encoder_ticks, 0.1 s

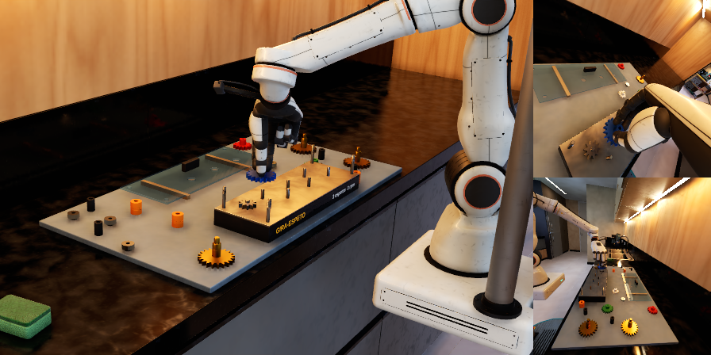R joints -29 0 117 -64 81 85, 520 99 142, 2 0 -100, 48 -88 1, 10, tips 21 51 177, 35 81 178, 9 82 178, -15 61 79, -31 60 72. Torso joints 526. Base. Camera -362 1471 736, 50 -79 -36, -83 -55 5
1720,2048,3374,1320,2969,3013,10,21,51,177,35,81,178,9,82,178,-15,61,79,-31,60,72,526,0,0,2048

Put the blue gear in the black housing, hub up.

1668,2073,3350,1321,3107,3077,0,23,62,173,33,75,176,9,77,176,-15,61,79,-30,59,73,526,0,0,2048
